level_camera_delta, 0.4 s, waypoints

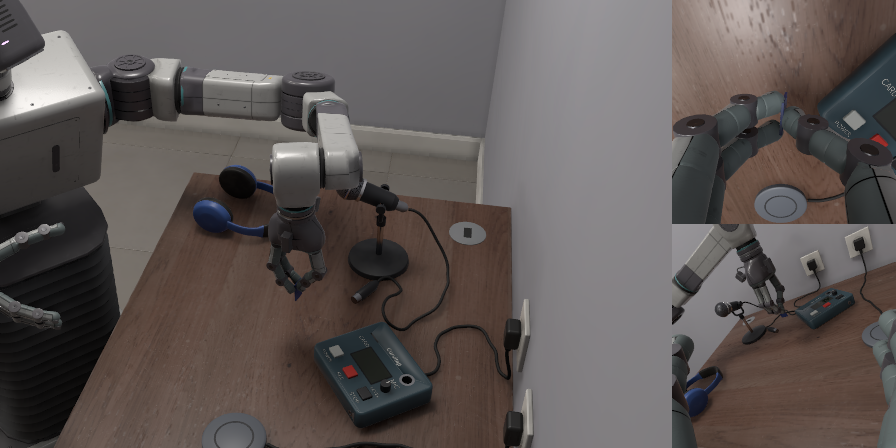R -398 850 957, 98 7 16, 12 40 -91, 126, tips 0 -75 146, 12 74 147, -12 74 147. L -39 959 1072, 2 100 3, 92 0 -40, 0, tips 0 6 144, 12 -7 146, -12 -7 146. Camera 1088, 2 61 79, 100 -3 0

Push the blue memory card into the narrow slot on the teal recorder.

R500500500 L575505474497446504500t500477486i500518491m500518491
